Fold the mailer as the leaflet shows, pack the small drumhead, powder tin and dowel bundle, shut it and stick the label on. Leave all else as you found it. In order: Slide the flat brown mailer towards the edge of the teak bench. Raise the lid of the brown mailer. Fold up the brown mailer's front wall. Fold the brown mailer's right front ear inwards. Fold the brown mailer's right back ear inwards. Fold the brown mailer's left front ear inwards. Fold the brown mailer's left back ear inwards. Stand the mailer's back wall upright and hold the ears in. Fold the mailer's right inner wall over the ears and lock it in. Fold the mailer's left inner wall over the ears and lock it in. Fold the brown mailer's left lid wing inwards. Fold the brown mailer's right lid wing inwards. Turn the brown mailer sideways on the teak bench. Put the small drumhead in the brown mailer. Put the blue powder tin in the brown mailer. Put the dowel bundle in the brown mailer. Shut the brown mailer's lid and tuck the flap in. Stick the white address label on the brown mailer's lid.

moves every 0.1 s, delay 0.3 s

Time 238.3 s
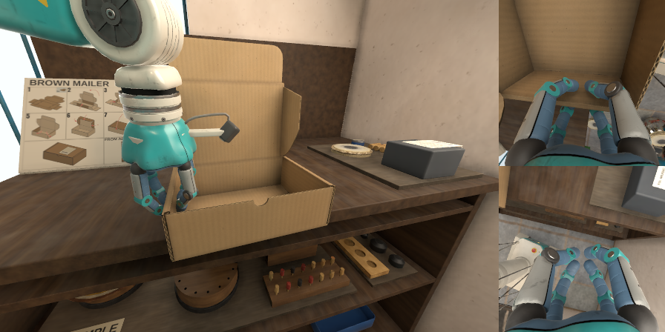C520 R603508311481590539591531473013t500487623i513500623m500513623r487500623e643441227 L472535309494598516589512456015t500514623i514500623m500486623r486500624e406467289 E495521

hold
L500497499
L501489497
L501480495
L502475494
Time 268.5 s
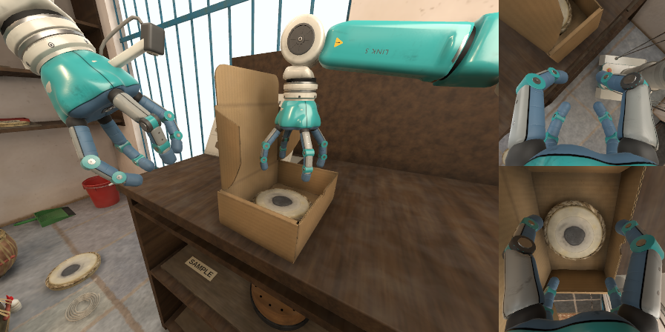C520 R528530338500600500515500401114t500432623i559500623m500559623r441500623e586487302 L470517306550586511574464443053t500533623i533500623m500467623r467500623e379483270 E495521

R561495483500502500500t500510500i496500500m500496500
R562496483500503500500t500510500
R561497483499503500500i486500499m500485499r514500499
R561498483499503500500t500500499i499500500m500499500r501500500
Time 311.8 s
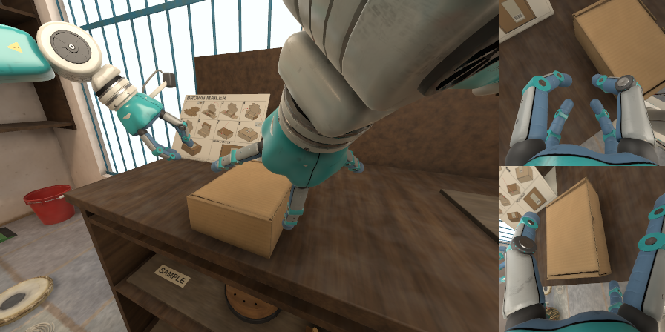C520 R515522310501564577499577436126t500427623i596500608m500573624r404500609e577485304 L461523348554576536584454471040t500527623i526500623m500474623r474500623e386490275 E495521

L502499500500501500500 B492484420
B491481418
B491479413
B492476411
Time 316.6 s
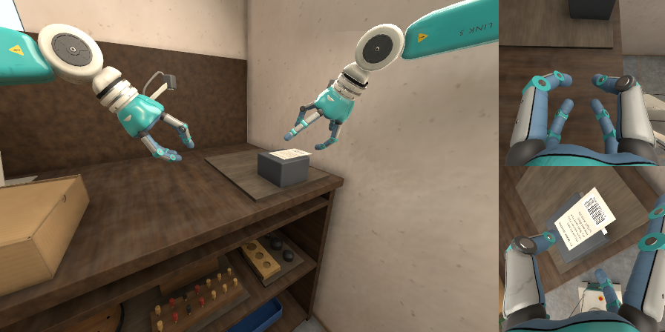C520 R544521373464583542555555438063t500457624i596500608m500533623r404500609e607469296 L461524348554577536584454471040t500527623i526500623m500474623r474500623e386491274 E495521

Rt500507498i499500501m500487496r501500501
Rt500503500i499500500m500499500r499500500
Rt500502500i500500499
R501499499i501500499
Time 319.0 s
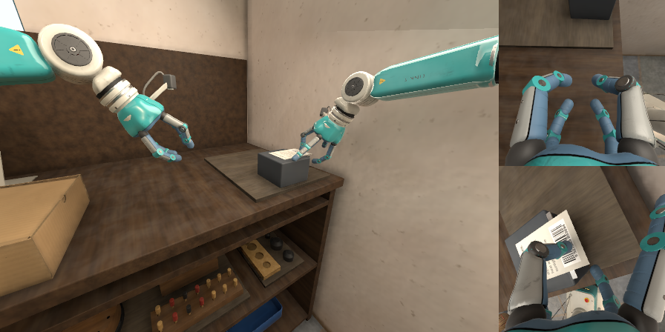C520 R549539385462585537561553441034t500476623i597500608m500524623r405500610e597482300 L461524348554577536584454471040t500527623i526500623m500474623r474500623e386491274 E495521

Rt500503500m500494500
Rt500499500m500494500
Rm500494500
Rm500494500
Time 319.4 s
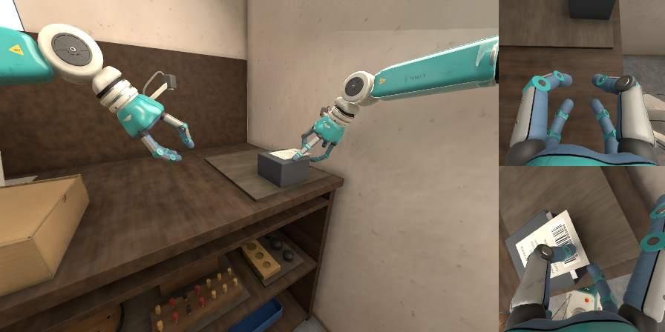C520 R549539385462585537561553441023t500481624i597500608m500517624r405500610e597482300 L461524348554577536584454471040t500527623i526500623m500474623r474500623e386491274 E495521

Rm500494500
Rm500493499
Rm500493499 L500498499
Rt500503499i499500501m500496498
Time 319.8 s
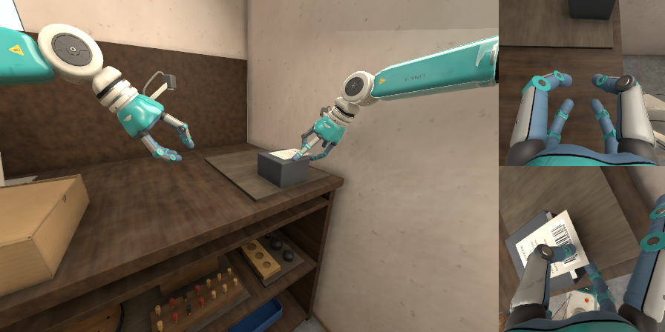C520 R549539385462585537561553441017t500480623i597500608m500511624r405500610e597482300 L461524348554577536584454471040t500527623i526500623m500474623r474500623e386491274 E495521

Rt500508497i497500503m500492495r500500499
Ri495500504m500493495r502500501
Ri495500504r502500502
R500497499m500497498r501500501
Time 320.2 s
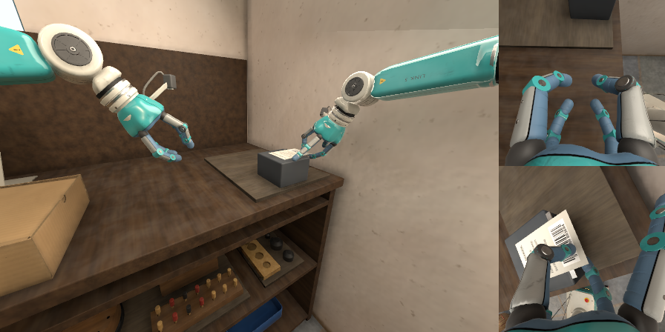C520 R549539385462585537561553441011t500480623i596500608m500505623r405500610e597482300 L461524348554577536584454471040t500527623i526500623m500474623r474500623e386491274 E495521

R500493499i495500503
R499488499i495500503r501500500
R499485498t500504498i496500503m500497498r501500501
R498483497i497500502m500495497r502500501
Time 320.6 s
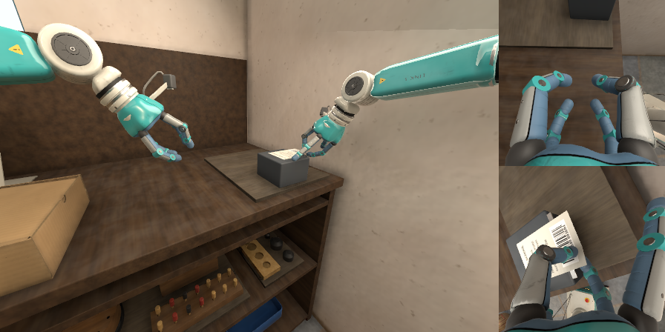C520 R548538385462585537561553441002t500484622i591500613m500500620r408500613e598481300 L461524348554577536584454471040t500527623i526500623m500474623r474500623e386490274 E495521

R494482496501500501500t500504498i497500502m500494497r505500503
R493481494t500505498i495500503m500494496
R492480493501500502500t500506497i495500503m500493496r506500504
R491479493502500502500t500507497i495500503m500492495r506500503
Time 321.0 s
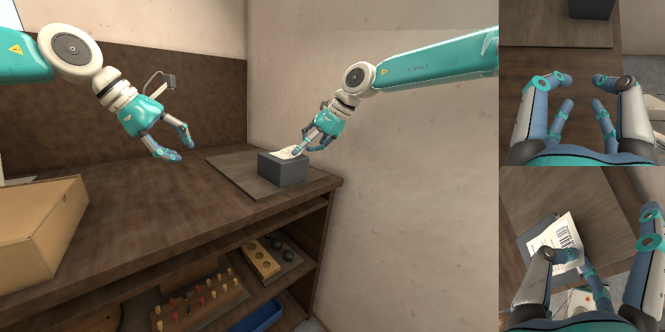C520 R548533384462585537561553441000t500486621i587500616m500499619r410500613e598478300 L461524348554577536584454471040t500527623i526500623m500474623r474500623e386490274 E495521

R490479494502500502500i495500503r506500503
R489479493502500502500t500507497i495500503r506500503
R488478492502500502500i496500502r504500502
R489478492503500503500m500492495r504500502
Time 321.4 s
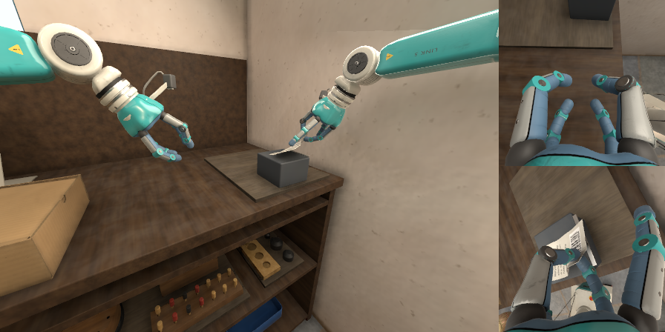C520 R544525382460583539559556442000t500488621i581500619m500497618r418500618e601473299 L461524348554577536584454471040t500527623i526500623m500474623r474500623e386490274 E495521

R488478492503500503500
R491482494502500502500t500507496i499500500
R495490496501500501500
hold
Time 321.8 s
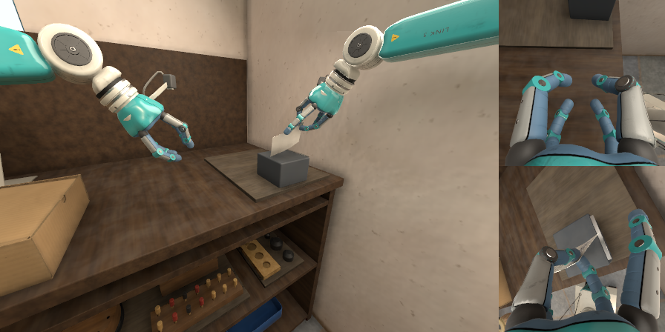C520 R539516379457580542557560444000t500488621i576500622m500497619r423500621e603469298 L461524348554577536584454471040t500527623i526500623m500474623r474500623e386490274 E495521

hold
hold
B501500507
B502500519
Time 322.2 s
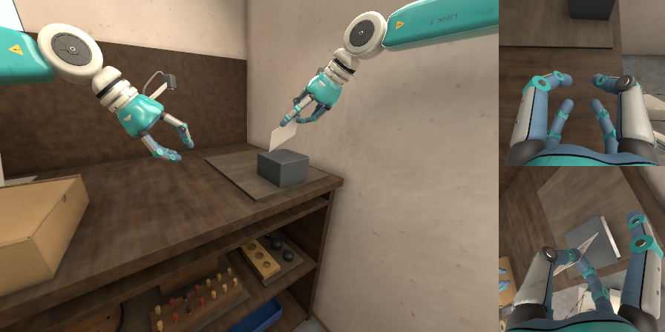C520 R537513378456579543556562445000t500488621i575500622m500497619r424500621e604468297 L461524348554577536584454471040t500527623i526500623m500474623r474500623e386490274 E495521

R499499500 L499499499 B503500536
R498498499 B505501550
R498498499 L498499499 B506503560
R499500501 B507505566
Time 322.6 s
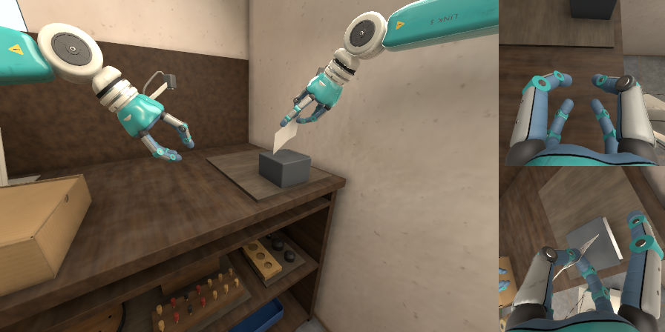C520 R537513378456579543556562445000t500488621i575500622m500497619r424500621e602468299 L461524348553577536584454471040t500527623i526500623m500474623r474500623e385490272 E495521

B507507568
R499498500 B508510565
B508513559
B507516551
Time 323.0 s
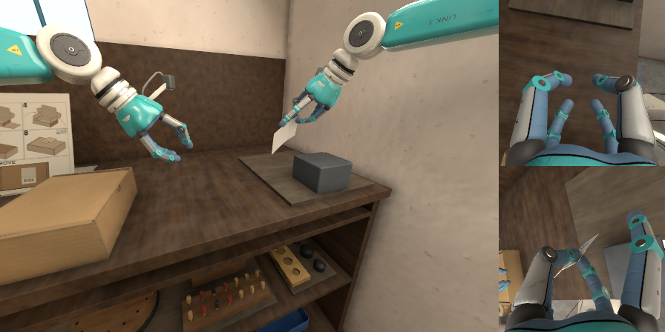C520 R536513378456579543556562445000t500488621i575500622m500497619r424500621e603468298 L460524348553577536584454471040t500527623i526500623m500474623r474500623e386491274 E495521

L500499500 B504519538
B502521527
R502498498 B501523518
R501498498 B499524509
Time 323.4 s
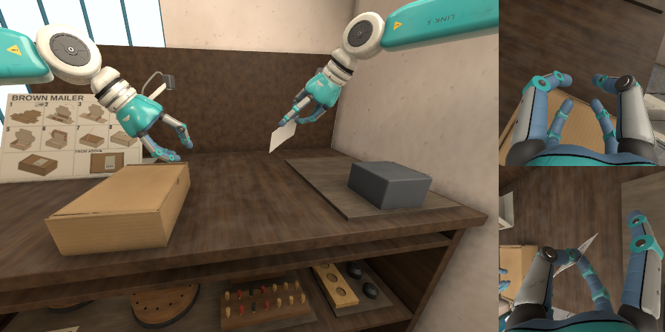C520 R536513378456579543556561445000t500488621i575500622m500497619r424500621e602468299 L460524348554577536584454471040t500527623i526500623m500474623r474500623e385491273 E495521

R501498498 L501498499
hold
hold
hold
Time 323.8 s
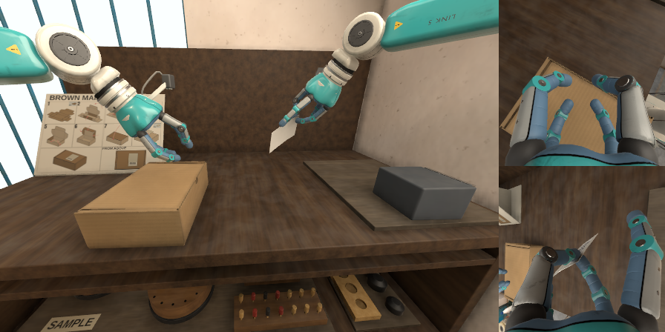C521 R536513378457579543556561444000t500488621i575500622m500497619r424500621e604468297 L460524348554576536584454471040t500527623i526500623m500474623r474500623e386490274 E495521

hold
hold
hold
hold
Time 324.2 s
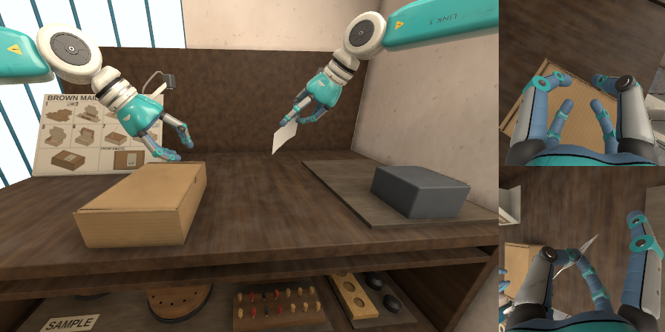C521 R536513378456579543556561445000t500488621i575500622m500497619r424500621e603468297 L461524348554577536584454471040t500527623i526500623m500474623r474500623e386490274 E495521

hold
R477499489502503501500 L480496495502502497500 B500500500
R454499479504506503500 L459493491503504494500
R442497474506507504500 L448493489504504493500
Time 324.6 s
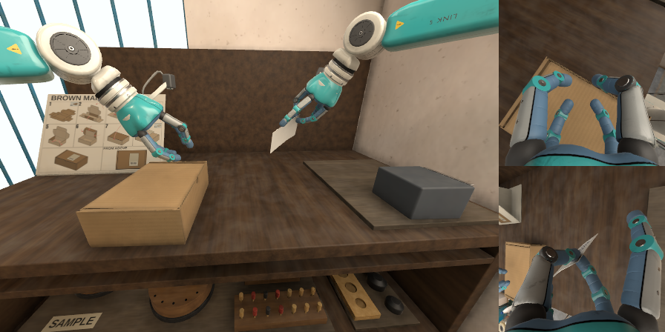C520 R536513378456579543556562445000t500488621i575500622m500497619r424500621e603468297 L461524348554577536584454471040t500527623i526500623m500474623r474500623e386490274 E495521

R446498475506508504500 L452492489504505493500
R447499475505508504500 L454492491504505493500
R446499475504508504500 L455493492504504494500
R445499475505508504500 L471496494502503496500
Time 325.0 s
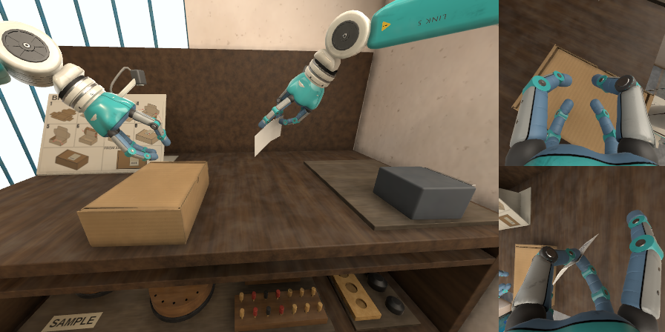C520 R518512370457574552549567444000t500488621i575500622m500497619r424500621e597466300 L445522345561570536579450465040t500527623i526500623m500474623r474500623e374492262 E495521

R446499476505508504500 L491497497
R446498476505508504500e452506506 L501498499500500500500
R445498476505507504500e448505503
R445499475506507504500e447507499
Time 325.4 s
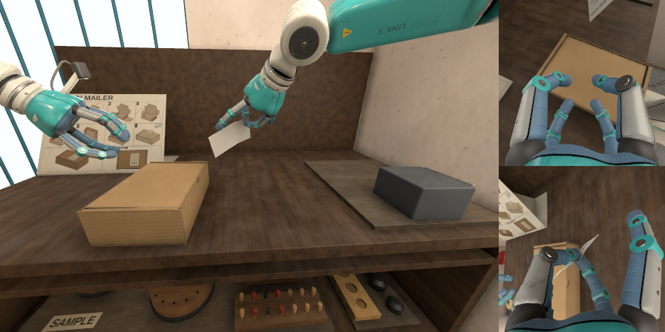C520 R498513361460569560540572444000t500488621i575500622m500497619r424500621e586467303 L430520342568564536573446459040t500527623i526500623m500474623r474500623e369493255 E495521

R448502476505508504500
R456513480504506503500 L501499500
R467523485503504502500
R483518492502503501500
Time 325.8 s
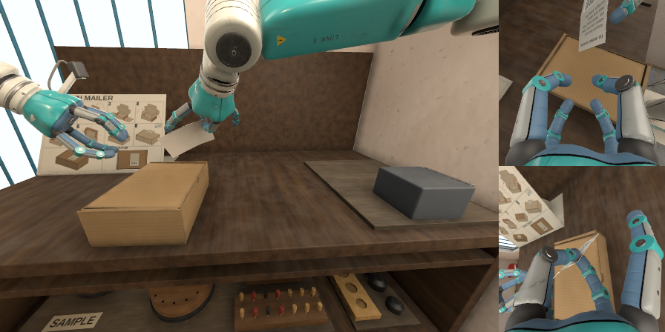C520 R471513350464561571528579446000t500488621i575500622m500497619r424500621e558471303 L430520342568564536573446459040t500527623i526500623m500474623r474500623e369493255 E495521

hold
R500499498
hold
R501500499
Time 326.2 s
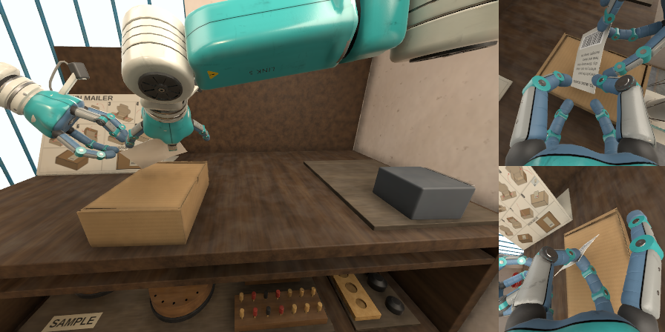C520 R459520345467557575523582448000t500488621i575500622m500497619r424500621e548477301 L430520342568564536573446459040t500527623i526500623m500474623r474500623e369493255 E495521

R502507497 L499499499
R504515495
R505519494
R505518494 L500498499
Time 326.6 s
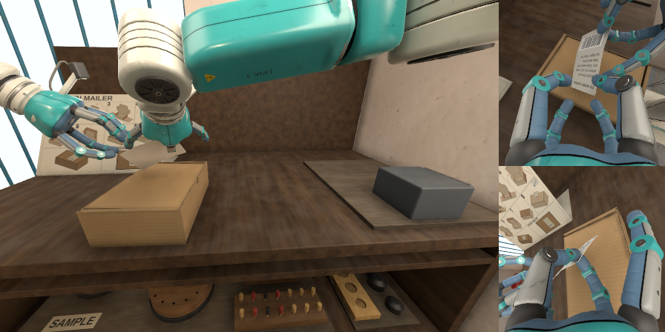C520 R460521345467557575523582448000t500488621i575500622m500497619r424500621e548478301 L430520342568564536573446459040t500527623i526500623m500474623r474500623e369493255 E495521

R505516495
R504514496
R504513496
R503512496
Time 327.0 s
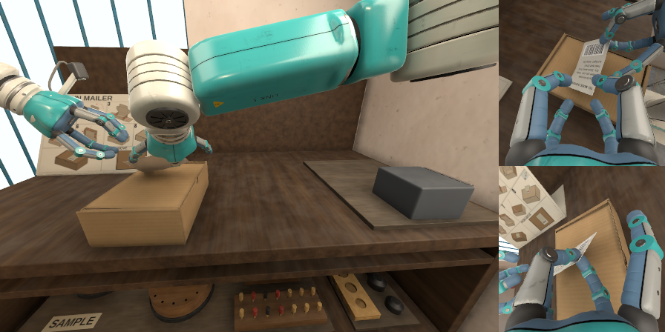C520 R462529343467557575523582448000t500488621i575500622m500497619r424500621e550483301 L429520342568564536573446459040t500527623i526500623m500474623r474500623e369493255 E495521

R502511497e500505499
R502510497e500505499
R502505498e501502500
hold
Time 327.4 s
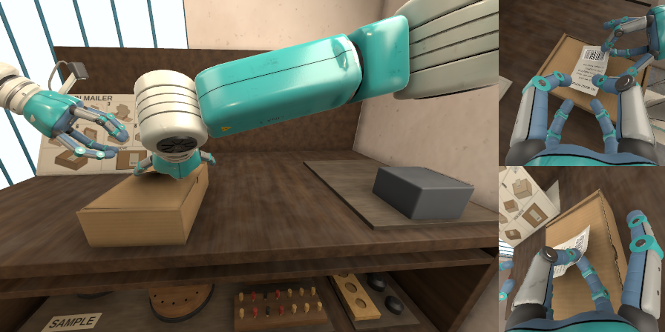C520 R463534342467557575523582448000t500488621i575500622m500497619r424500621e550486300 L429520342568564536573446459040t500527623i526500623m500474623r474500623e369493255 E495521

hold
R500498499
L501499500
R499498501500502500500 L506505504
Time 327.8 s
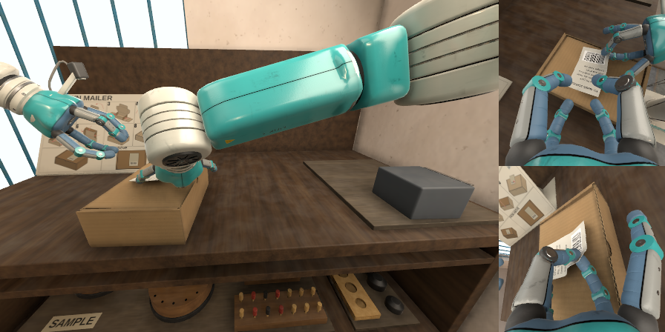C520 R464538341467557575523582448000t500488621i575500622m500497619r424500621e550487300 L430520342568564536573446459040t500527623i526500623m500474623r474500623e369493255 E495521

R497497502500503500500t500508496m500493496 L511511509
R496496503500504500500 L514513512
R497496503500504500500 L515513512
R499499501 L515513511
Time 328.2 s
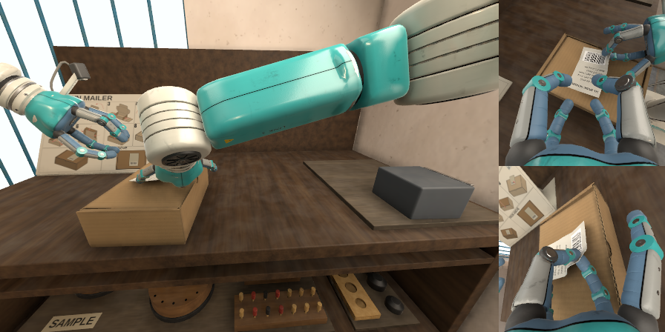C520 R463537342468557575522582447000t500488621i575500622m500497619r424500621e549487300 L431522343568564536573446459040t500527623i526500623m500474623r474500623e371495257 E495521

R500501499 L513512510
R500502498 L508506507
R500500499 L503501502
hold
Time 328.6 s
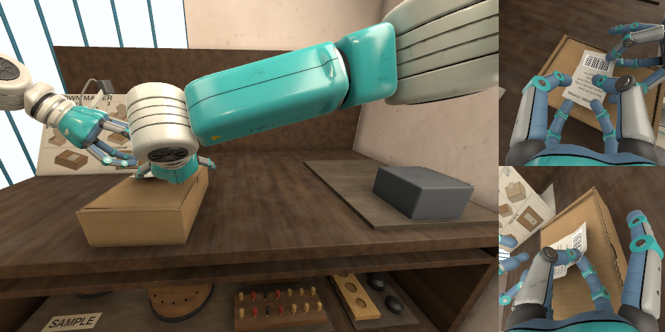C520 R463537343472558577520582446000t500488621i575500622m500497619r424500621e547487299 L437528349568564536573446459040t500527623i526500623m500474623r474500623e377498263 E495521

Rm500492495
L500500499
L503505499
L506511499
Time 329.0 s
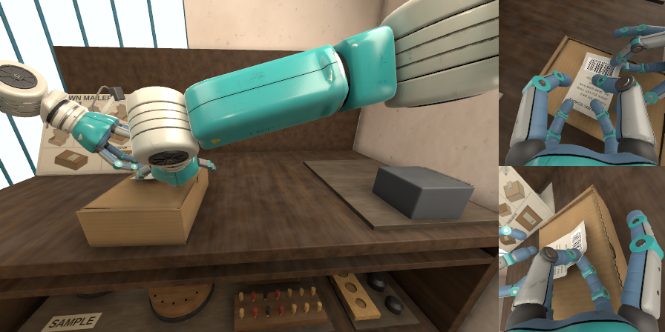C520 R462538343472558577520582446000t500488621i575500622m500497619r424500621e547487299 L439529350568564536573446459040t500527623i526500623m500474623r474500623e377499263 E495521

L505512499
L502510499
L501509499
L501509499
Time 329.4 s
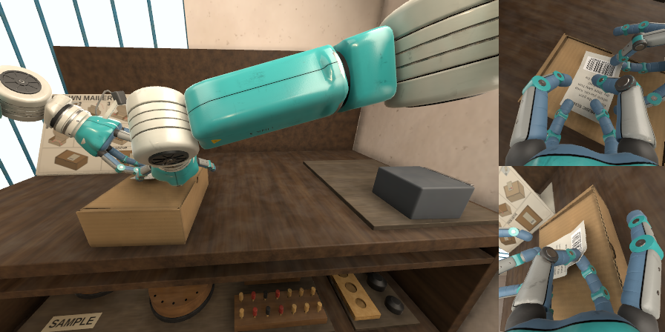C520 R462538343471558577520582446000t500488621i575500622m500497619r424500621e547487299 L440533350568564536573446459040t500527623i526500623m500474623r474500623e378501263 E495521

L501507499
hold
Lm500496502r497500501
Lm500495502r496500502
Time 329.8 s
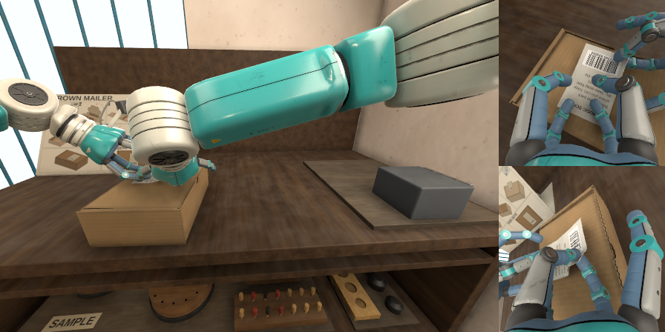C520 R462537343471557577520582446000t500488621i575500622m500497620r424500621e547487299 L440536350568564536573446459037t500527623i526500623m500477622r476500622e379502263 E495521

Rt500507497m500494496 Lm500494502
R500496500t500502499m500498499 Lm500493503r495500502
R500494500t500499500m500501500 Lr494500502
R500493500t500498500m500502500 Lm500492503
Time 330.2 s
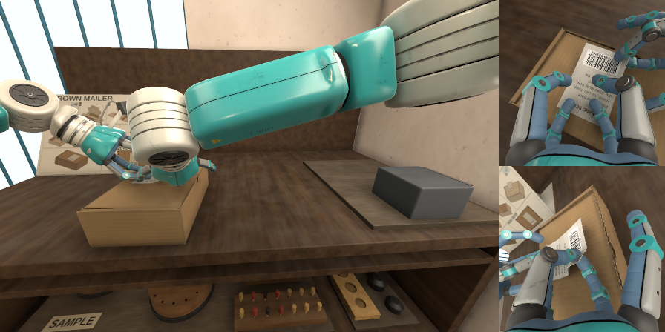C520 R463538343472558577520582446000t500488621i575500622m500497620r424500621e547487299 L440536350567564536573446459036t500527623i526500623m500477622r476500622e379502264 E495521

R500494500t500497500m500504500 Lm500491503r493500502
R501496500t500497500 Lm500490503
Rt500500499m500502499 Lr492500503
Rt500503500 Lm500489503
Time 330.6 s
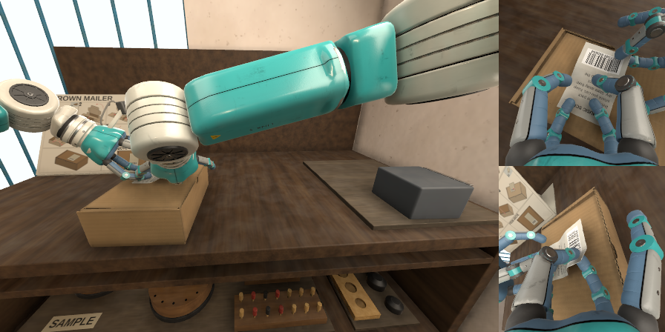C520 R462536343471558577520582446000t500487622i575500622m500499620r424500621e547487300 L440536350567564536573446459036t500527623i526500623m500477622r476500622e379502264 E495521

Rt500504500 Lm500488503r491500503
hold
L500506499m500487503r490500502
Lm500486503r489500502
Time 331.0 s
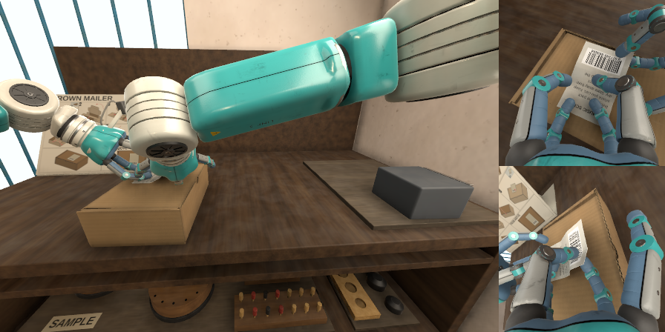C520 R462535343471558577520582446004t500486621i575500622m500504621r424500621e547486300 L440536350568564536573446459036t500527623i526500623m500477622r476500623e379502263 E495521

R504499499m500498499 Lm500485503
R509499498m500498498 Lr488500503
R512499497 Lm500484503
R513498496m500495497 Lm500484503r488500503
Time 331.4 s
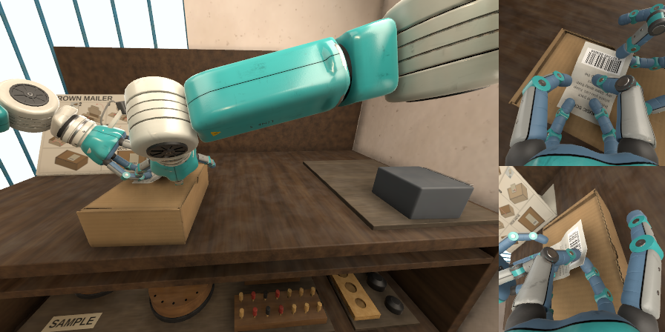C520 R463535343471558577520582446002t500489622i575500622m500504621r424500621e548486300 L440536350568564536573446459036t500527623i526500623m500477622r476500622e379502264 E495521

R513497497500501500500m500494496 Lm500484503
R513497497m500493496 Lm500484503r488500502
R515492497m500493495 Lm500484503
R516487496m500493496 Lr488500502
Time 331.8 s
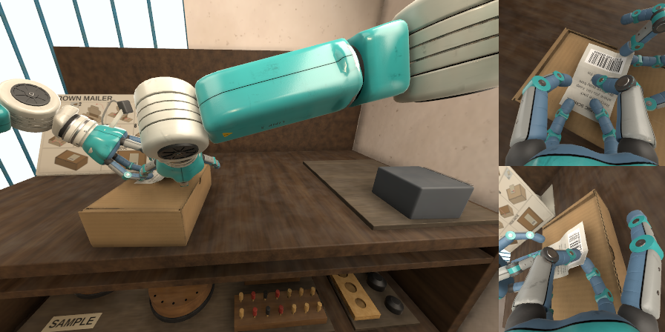C520 R466535342471557577520582446004t500489622i575500622m500506622r424500621e551486301 L441535350568564536573446458038t500527623i526500623m500475622r475500623e379502264 E495521

R516484497m500495496 Lm500484503
R514486496
R508491498m500498499
R502496499t500501499m500499500
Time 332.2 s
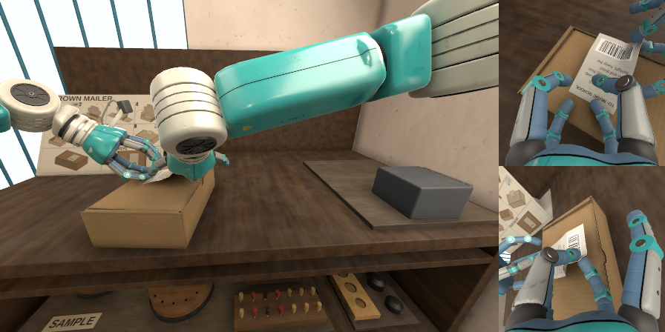C520 R473532340472557577520582446000t500488622i575500622m500500618r424500621e558483303 L441535351568564536573446458039t500527623i526500623m500474623r473500623e379502264 E495521

Rm500500501
Rt500502499m500501501 Lm500483503
hold
Rm500502501
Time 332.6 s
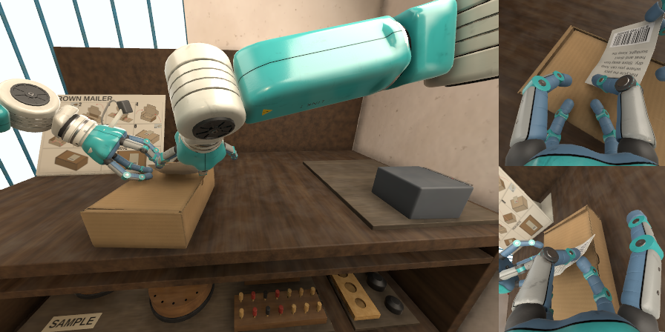C520 R476529339472557577520582446000t500488622i575500622m500499618r424500621e561482304 L441535351568564536573446458039t500527623i526500623m500474623r473500623e379502264 E495521

R499500501
Rm500502501
R499500501
Lm500482503
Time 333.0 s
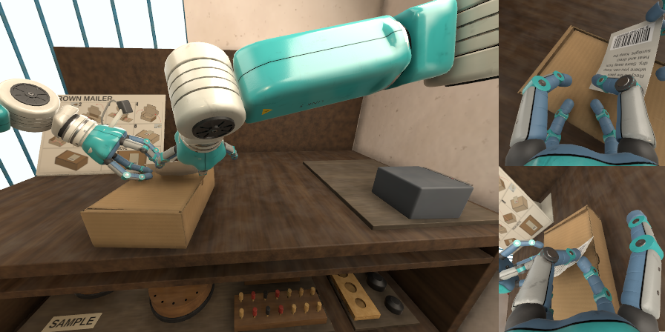C520 R476529339472557577520582446000t500489621i575500622m500500619r424500621e561482304 L441535351568564536573446458039t500527623i526500623m500474623r473500623e379502264 E495521

Rm500501501
Rt500499500
Rt500501502i521500487m500507504r480500487 L497501499
L497490499
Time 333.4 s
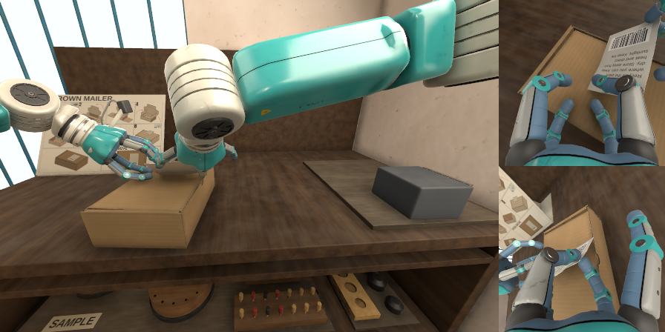C520 R476529340472557577520582446000t500489621i575500622m500502619r424500621e561482303 L441535350568564536573446458039t500527623i526500623m500474623r473500623e379502264 E495521

R495501501500501500500t500502501 L495480498499502500500m500483503r492500502
R487503502500502500500t500504501e483501497 L494474497500506500500m500490501r502500500
R480505502500503500500t500505500 L494477497501507500500m500509499r508500499
R478506503500504500500t500505500 L496488498m500515497r509500498
